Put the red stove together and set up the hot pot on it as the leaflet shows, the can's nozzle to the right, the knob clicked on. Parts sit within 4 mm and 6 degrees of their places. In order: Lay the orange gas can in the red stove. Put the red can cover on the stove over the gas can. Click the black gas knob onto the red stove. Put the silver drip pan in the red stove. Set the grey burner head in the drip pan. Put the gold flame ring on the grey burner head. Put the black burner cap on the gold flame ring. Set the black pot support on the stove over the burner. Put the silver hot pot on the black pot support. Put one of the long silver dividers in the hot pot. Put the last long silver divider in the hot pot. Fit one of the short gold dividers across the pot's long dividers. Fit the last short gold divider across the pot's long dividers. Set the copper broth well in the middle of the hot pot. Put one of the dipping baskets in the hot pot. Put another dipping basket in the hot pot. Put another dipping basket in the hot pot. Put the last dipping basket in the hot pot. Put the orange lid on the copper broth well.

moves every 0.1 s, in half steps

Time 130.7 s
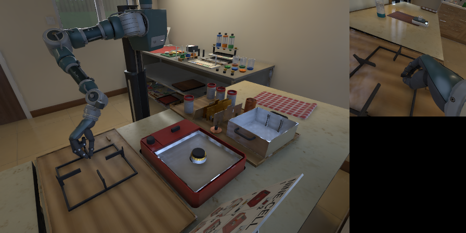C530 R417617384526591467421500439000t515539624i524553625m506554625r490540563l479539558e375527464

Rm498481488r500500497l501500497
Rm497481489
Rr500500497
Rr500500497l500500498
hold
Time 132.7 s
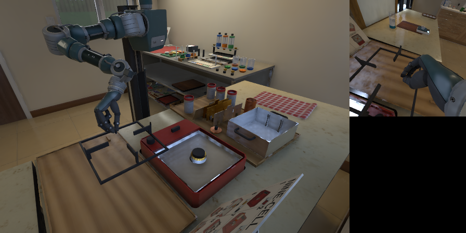C530 R449589387527590465421500439000t515539624i525553625m507553625r490543555l478542551e383522454

R607490511497500497500
R607494511497500497500
R606496513495500496500
R606494513
R606496513497500497500
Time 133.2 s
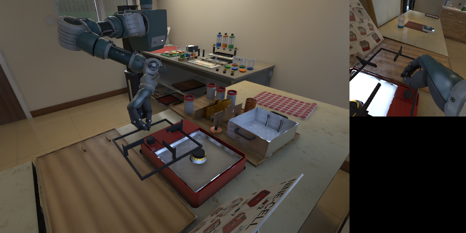C530 R479589389528589463421500439000t515539624i525553625m507553625r490543555l478542551e408515436

R606498513497500497500
R606502513497500495500
R604508512497500495500
R600518513
R592528513497498497500
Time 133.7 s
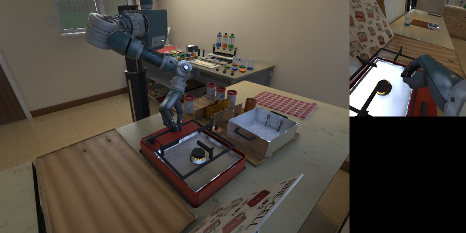C530 R507593392529588463420501439000t515539624i525553625m507553625r490543555l478542551e438513429

R564536509
R531536507497500497500e526558503
R507522504t508539478i494480490
R496506501
hold
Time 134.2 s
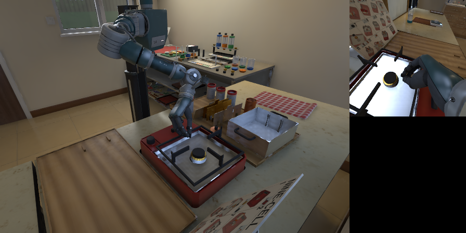C530 R514600393530587462420501439000t516539624i524554625m507553625r490543555l478542551e446522429

hold
hold
hold
R497494503496500499500
hold
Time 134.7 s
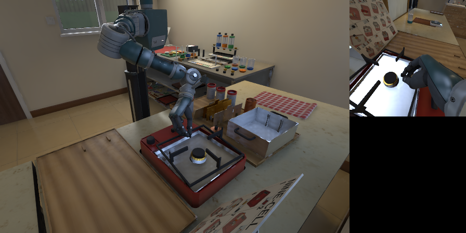C530 R514599393530587462421501439000t516539624i524554625m507552625r490543555l478542551e446522429

hold
hold
R496500505496494499500
R494506507494486500500
R493512509491484502500
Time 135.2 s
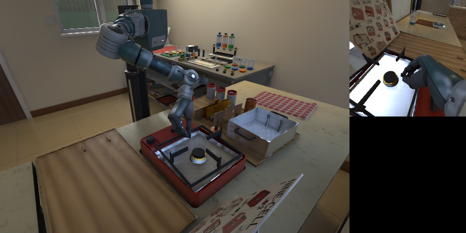C530 R513601393532587461425498434000t517539624i524554625m507552625r490543555l478542551e445522429

R495518509491486502500e491518502
R496526507494490500500t506539478i495479489m498484490e495526503
R496532505e503524503
R499532504e512522503
R499530504e507526504
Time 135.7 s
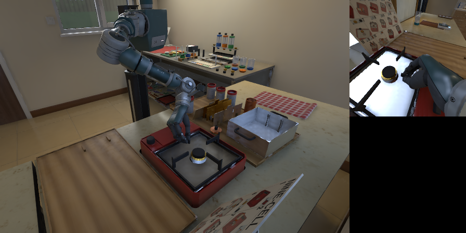C530 R513609394533586460428496430000t516539624i522554625m506552625r490543556l478542551e445527430

R498518501e503520503
R498502501e498508501
hold
hold
R501496502
R502498501500500500500t504531485i498484493m499488493
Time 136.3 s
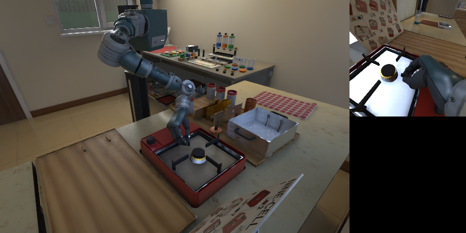C530 R513611394533586461429496430000t516539624i522554625m506552625r490543555l478542551e445529430

Rt501511497i500494498m500496498
Rt500499500i500501500m499500500
Rt500499500m498501500
Rt500499500i499502500m500502500
Rt500499500i499502500m500502500
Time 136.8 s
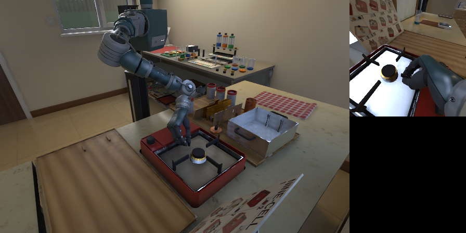C530 R513611393533586461428496430005t516535625i522556625m507554625r490543556l478542551e445529430

Rt500496500i500506500m500507500r500499501l500499501
Rt500494499i501506500m499508500r500498504l500500503
Rt500496499i502504500m500506500l500499504
R499500502r500498508l501498506
R499498504r499500507
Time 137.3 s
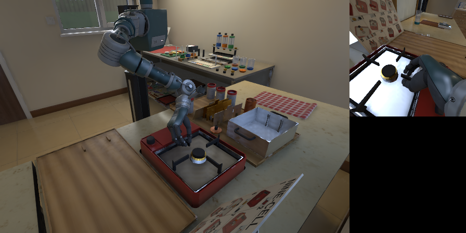C530 R513610393533586461429496430016t516531624i523562625m506562625r490541559l478541555e445529430

R495488509r499499506l501499502
R490476512r499500506l500500502
R490468512r500500505
R493468510r500500502
R496482507r500500499
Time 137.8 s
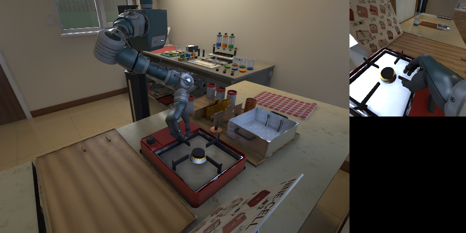C530 R511604396533586461429496430016t516531624i523562625m507562625r490540568l478540559e441527430

Rl501499501
R499498502
hold
Ri500501500
Rt499496502i501507502m500503501
Rt499483503i500521503m500514503r500496511l501499504
Rt499468501i499533501m499526503r499512540l501500525
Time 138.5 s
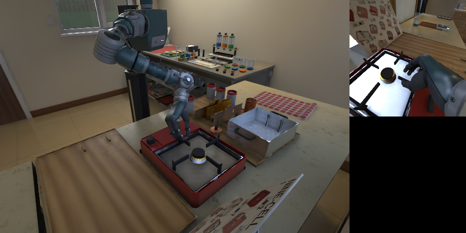C530 R511604396533586461429496430027t515526626i524570627m507566626r490539568l479539561e441527430

Rt500463498i497533498m498536500r497541554l497524546
Rt500472496i497525496r498567542l491557541
Rm498520497r499551518l492560520
Rr500532501l495542499
Rr500512498l500519493
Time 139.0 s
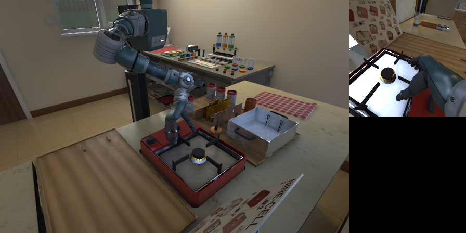C530 R511604396533586461429496430096t515489623i521604625m504605626r488600623l471596606e441527430

hold
hold
hold
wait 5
R508476508499496502500t500509502i500497501m500497500r500497500l500498501
R521454514499490504500t500514502i500492501m500491500r500492500l500494503
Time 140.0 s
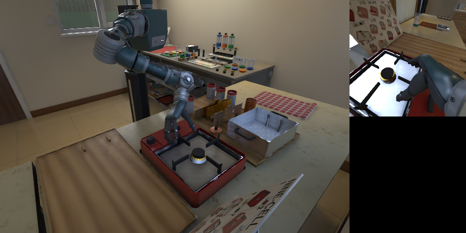C530 R512603396533586461429495429096t515489623i521604625m504606625r487606622l472604603e441526430

R539452525500482508500t500517501i500489500m500488500r500488500l500492504e513482497
R554462536499472512500t500512500m500488500r500488500e532484498
R565474541498468514500t500510500i500496498m500488500r500488500l500495502e542486499
R565484541498468516500t500512500i500494499m500488500r500488500l500493503e541496501
R565492541500468515500t500515500i500489500m500488500r500488500l500488503e541500503
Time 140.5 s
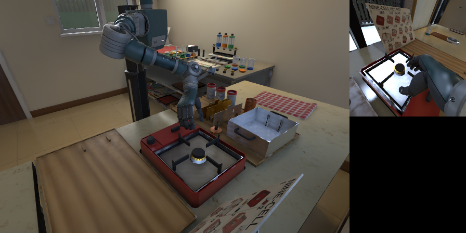C530 R526594405532589468449488415064t515510625i521591625m504587625r487588622l472594607e449523429

R563496540500466515500t500513500i500487500m500488500r500488500l500484502e545494504
R565496541498466514500t500510500i501488500m500488500r500488500
R565498541498468514500t500501500i500488500m500488500r500488500l500490499
R565500541498468514500t500502500i500489500m500495500r500495500l500496500
R565500543498466514500t500502500i500495500m500496500r500496500l500495500
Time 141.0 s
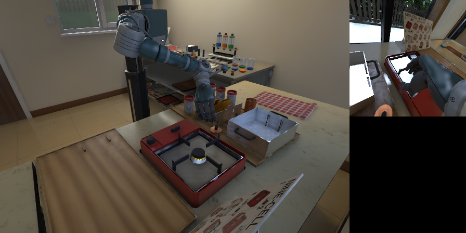C530 R543594415528593477480482404034t515522625i521572625m504570625r487570622l472575609e461522431

R565500543498466514500t501500500i501500500m500499500l500496500e547492511
R565500543500468515500t501509498i500496499m500496499
R565500541500468515500t500501500i500498500m500499500
R565500541498466514500t500509498i499495499m500498499
R565500541498466514500t500497501i500501501m500501501
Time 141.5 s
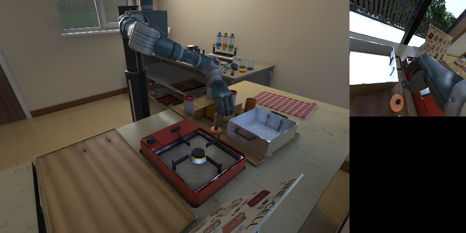C530 R561594426521596483513481403025t515528624i521567625m504568625r487569622l472571609e474521435

R565500543498468514500m500501500e548490522
R565502543500468515500
R567504542498468514500t500498500
R563510540499468512500
R560512539499470512500
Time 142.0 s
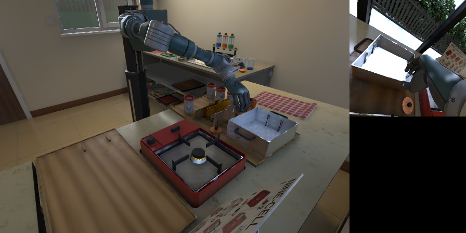C530 R579596437512598487544483412028t515525624i521569626m504568625r487569622l472571609e488520442

R547518532499476510500e538508527
R531522523500482506500e533506524
R513516512e517506513
R503504505500498500500e503510503
Re502506501
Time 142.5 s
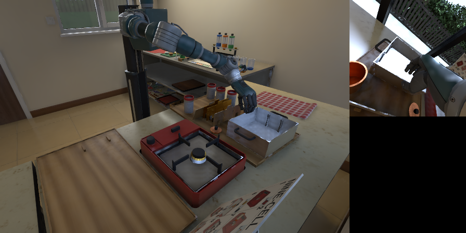C530 R586600442508599489556486418028t515525624i521569626m504568625r487569622l472571609e494522446

hold
hold
hold
hold
R498500501
R497502503
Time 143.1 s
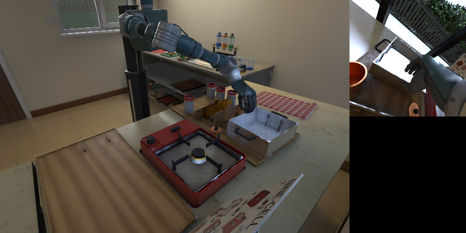C530 R586600442508599489556486418028t515525624i521569626m504568625r487569622l472571609e494522446

hold
hold
hold
R501524504
R502552507
R502564509
